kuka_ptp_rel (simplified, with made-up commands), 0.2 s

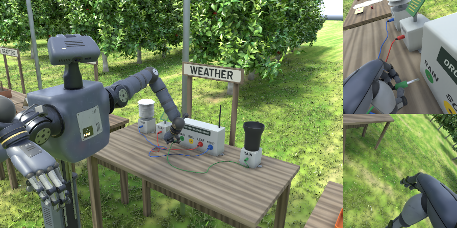R joints -20 78 63 123 87 -98 23, 375 -437 399, 0 0 -100, 100 0 0, 96, tips 15 -12 123, 21 106 124, 4 106 125, -13 107 122, -28 104 102. L joints 14 101 -71 101 -113 68 18, 164 673 40, 14 39 -91, 98 -17 8, 2, tips 18 -34 106, 19 -58 108, 7 -45 64, -10 -43 57, -22 -41 52. Torso joints 786. Base. Camera 914 -845 807, -43 84 -32, 89 46 0

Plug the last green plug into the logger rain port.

R: PTP_REL {A1 0.00, A2 -0.05, A3 0.02, A4 -0.03, A5 -0.01, A6 -0.02, A7 -0.06}
L: PTP_REL {A1 0.08, A2 -0.28, A3 0.25, A4 -2.17, A5 0.41, A6 -0.74, A7 -1.65}
L: GRIP(0.0)
